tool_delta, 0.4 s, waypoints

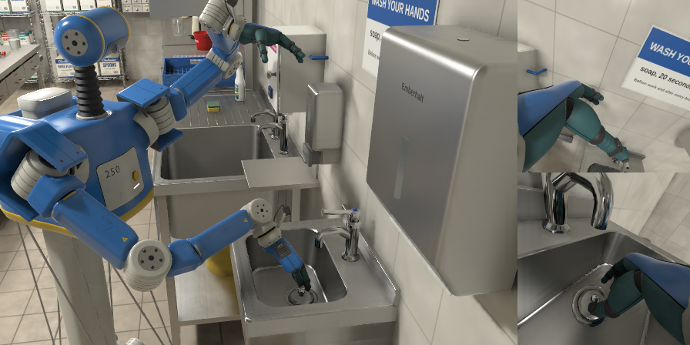R 114 824 1028, 34 93 16, 43 0 -90, 29, tips 15 17 124, 15 77 125, 7 44 74. L 64 271 1247, 46 51 -73, -83 -5 -56, 96, tips 15 12 123, 21 -106 124, 4 -106 125. Base. Camera 1734, 0 44 90, 100 0 0

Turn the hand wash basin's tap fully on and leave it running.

R501497491500500500498t500505500i500495500m500500499 L500500500 B500500500
